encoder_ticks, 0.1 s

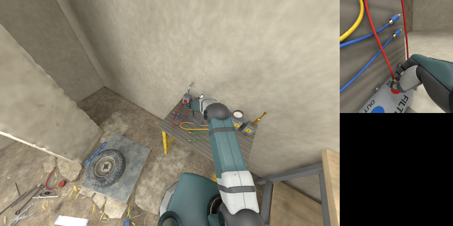R joints -29 69 69 0 -73, 710 336 52, 63 -31 -72, 13 95 -29, 5, tips 15 33 124, 15 62 126, 7 43 74. Torso joints 671. Base. Camera 7 207 856, 55 28 -79, 45 -89 0
1713,2830,2837,2052,1222,5,15,33,124,15,62,126,7,43,74,671,0,0,2048

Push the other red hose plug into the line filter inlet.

1713,2831,2836,2053,1222,0,15,37,124,16,56,126,7,43,75,671,0,0,2048
